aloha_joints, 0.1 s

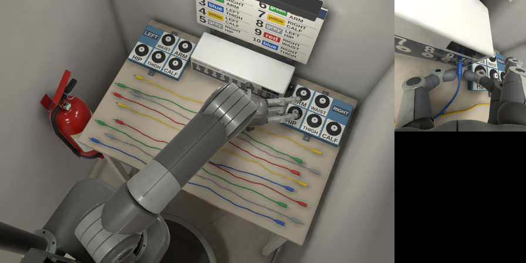R joints 18 68 14 104 35 -55 46, 736 -122 42, 74 -28 -61, 9 -86 50, 14, tips 0 -20 157, 30 106 171, 0 17 159, -30 95 176. Torso joints 946. Base. Camera 61 -271 1470, 29 21 -93, 52 -85 -3
[0.312, 1.179, 0.242, 1.823, 0.603, -0.961, 0.803, 0.09, 0.000, -0.020, 0.157, 0.030, 0.106, 0.171, 0.000, 0.017, 0.159, -0.030, 0.095, 0.176, 0.946, 0.000, 0.000, 0.000]

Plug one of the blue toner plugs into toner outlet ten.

[0.311, 1.178, 0.243, 1.826, 0.604, -0.963, 0.804, 0.09, 0.000, -0.019, 0.158, 0.030, 0.124, 0.157, 0.000, 0.017, 0.159, -0.030, 0.125, 0.157, 0.946, 0.000, 0.000, 0.000]
